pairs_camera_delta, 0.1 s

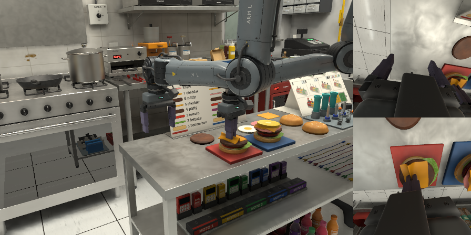R 195 63 1010, 4 95 30, 79 -21 57, 4. L -62 30 997, 3 95 30, 87 -17 47, 94. Base. Camera 1246, -3 -95 -30

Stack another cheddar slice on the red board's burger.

R: position x=+3 y=+4 z=+2 rotation rx=+0.5 ry=+0.0 rz=+0.1 grip=+37 | L: position x=+0 y=+0 z=+0 grip=+1 | base forward=+0 left=+0 turn_left=+0.0
